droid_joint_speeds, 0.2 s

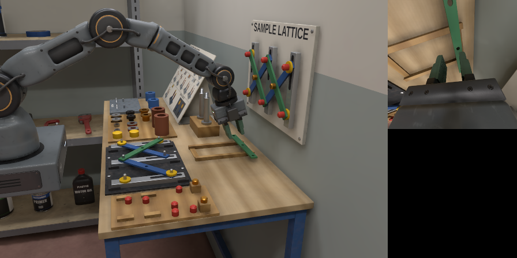R joints 0 55 65 -1 42 -85, 700 -1 66, 29 -1 -96, 95 -7 29, 30. Torso joints 476. Base. Camera 298 -921 440, 26 90 -34, 96 -28 0

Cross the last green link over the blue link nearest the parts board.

[0.02, 0.27, -0.40, 0.02, 0.08, -0.12, 0.68, 0.000, 0.000, 0.000, 0.00]
